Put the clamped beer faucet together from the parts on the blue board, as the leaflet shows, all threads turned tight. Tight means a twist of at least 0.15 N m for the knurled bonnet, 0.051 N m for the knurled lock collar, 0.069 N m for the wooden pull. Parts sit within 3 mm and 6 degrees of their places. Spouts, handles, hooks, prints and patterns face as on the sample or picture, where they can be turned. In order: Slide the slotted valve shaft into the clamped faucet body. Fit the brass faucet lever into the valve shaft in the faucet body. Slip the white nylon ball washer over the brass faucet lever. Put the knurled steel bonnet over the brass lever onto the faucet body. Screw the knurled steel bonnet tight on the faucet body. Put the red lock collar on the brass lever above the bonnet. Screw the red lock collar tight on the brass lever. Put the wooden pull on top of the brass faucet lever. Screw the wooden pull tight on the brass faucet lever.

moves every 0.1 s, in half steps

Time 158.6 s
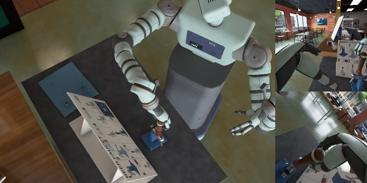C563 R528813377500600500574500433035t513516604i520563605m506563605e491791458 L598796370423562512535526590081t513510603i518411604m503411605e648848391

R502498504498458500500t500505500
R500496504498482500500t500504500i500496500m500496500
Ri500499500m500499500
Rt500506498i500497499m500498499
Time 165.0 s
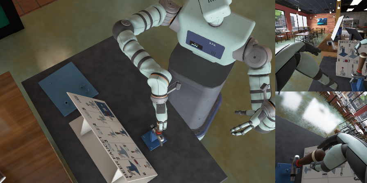C563 R529813378499600500515500401036t512515604i520564605m505564605e491777465 L598796370423562512535526590081t513510603i518411604m503411605e648848391

R498498502500388498500
R498498502500390498500t500501500
R498500502500406498500t500505500i500495500m500494500
R500500502498430500500i500490500m500489500
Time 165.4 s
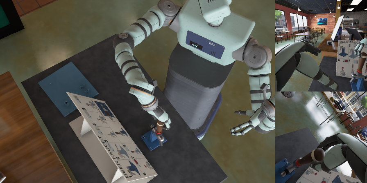C563 R528813377500600500578500438032t512517604i520562605m505562605e491791459 L598796370423562512535526590081t513510603i518411604m503411605e648848391

R502498504498468500500t500505500m500493500
R502496506500510500500t500504500i500496500m500495500
R498496506500552500500t501504499i500500499m500500499e474482526
R496498506500586500500t502509498i500499499m500498499
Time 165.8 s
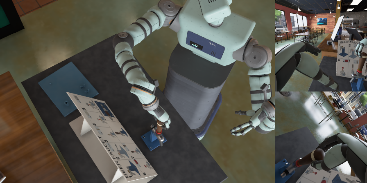C563 R528813377500600500566500425026t512519604i520558605m505557605e491790459 L598796370423562512535526590081t513510603i518411604m503411605e648848391

R498498506500602500500t502513497i499496499m500496498
R502496504500608500500t502511498i499494499m500495498
R502496502498608500500t502511498i499493499m500493498
R502496502498608500500
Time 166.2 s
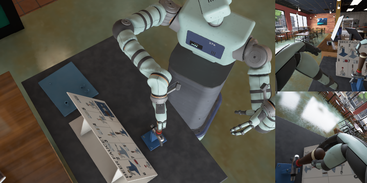C563 R528813378500600500491500400024t512521604i520558605m505557605e491776465 L598796371423562512535526590081t513510603i518411604m503411605e648848391

R500496502498590500500m500494498e559438489
R500496502498564500500
R500496502498536500500
R500496502498514500500
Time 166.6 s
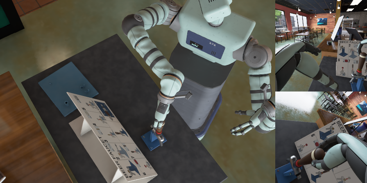C563 R528813377500600500453500412024t512520604i520558605m505556605e500767463 L598796370423562512535526590081t513510603i518411604m503411605e647848391

hold
hold
R500496502500504500500m500495499
R500496502500514500500t502508498i500496499m500497499
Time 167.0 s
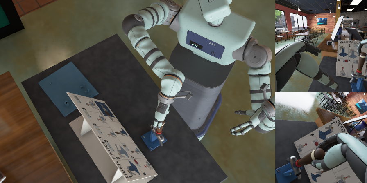C563 R528813377501600500450500413024t512520604i520558605m506556605e501766463 L598796371423562512535526590081t513510603i518411604m503411605e647848391

R500496502500530500500t502509498m500496499
R502496502500556500500t502511498i499495499
R502498502500580500500t502513497m500495498
R502496502500590502500
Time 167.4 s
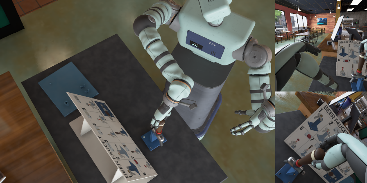C563 R528813378501600500416501445024t512520604i520558605m506556605e512762459 L598796371423562512535526590081t513510603i518411604m503411605e647848391

R500496502500588502500t503512497i499494499
R500496502498568500500
R500496502498544500500
R500496504500522502500
